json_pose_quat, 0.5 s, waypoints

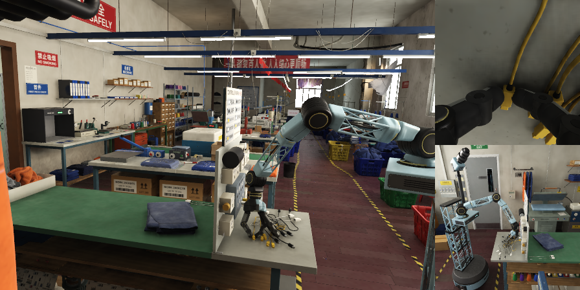R 722 282 23, -12 26 -96, -82 -57 -6, 8, tips 0 -16 174, 30 116 164, 0 15 176, -30 115 166. Base. Camera 140 1655 702, 50 -85 -15, -86 -51 3
{"arm": {"position": [0.722, 0.282, 0.023], "rotation": [0.089, -0.880, 0.454, 0.111], "gripper": 0.008, "thumb": [0.000, -0.016, 0.174], "index": [0.030, 0.116, 0.164], "middle": [0.000, 0.015, 0.176], "ring": [-0.030, 0.115, 0.166]}, "base": [0.000, 0.000, 0.000]}

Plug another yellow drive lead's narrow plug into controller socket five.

{"arm": {"position": [0.721, 0.282, 0.037], "gripper": 0.000, "thumb": [0.000, 0.003, 0.165], "index": [0.030, 0.109, 0.169], "middle": [0.000, -0.014, 0.161], "ring": [-0.030, 0.108, 0.170]}}
